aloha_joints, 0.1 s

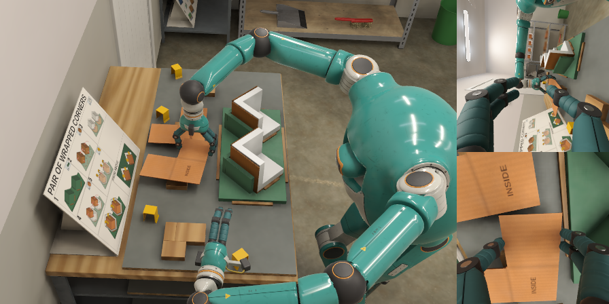R joints 108 60 -82 81 -82 85 62, 580 -219 73, -4 -3 -100, -95 31 3, 88, tips 0 -54 146, 12 51 147, -12 50 147. L joints 95 64 -79 51 5 101 80, 551 201 234, -33 -94 -2, -3 3 -100, 44, tips 0 31 145, 12 -30 146, -12 -30 147. Torso joints 407. Base. Camera 687 930 1228, -13 -69 -71, -99 15 4
[1.664, 1.119, -1.386, 0.897, 0.083, 1.758, 1.403, 0.35, 0.000, 0.031, 0.145, 0.012, -0.030, 0.146, -0.012, -0.030, 0.147, 1.887, 1.043, -1.439, 1.409, -1.435, 1.492, 1.086, 0.70, 0.000, -0.054, 0.146, 0.012, 0.051, 0.147, -0.012, 0.050, 0.147, 0.407, 0.000, 0.000, 0.000]

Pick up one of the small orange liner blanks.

[1.693, 1.128, -1.407, 0.919, 0.073, 1.738, 1.484, 0.34, 0.000, 0.031, 0.145, 0.012, -0.030, 0.146, -0.012, -0.030, 0.147, 1.959, 1.051, -1.412, 1.439, -1.391, 1.569, 1.215, 0.58, 0.000, -0.042, 0.146, 0.012, 0.040, 0.147, -0.012, 0.041, 0.147, 0.407, 0.000, 0.000, 0.000]
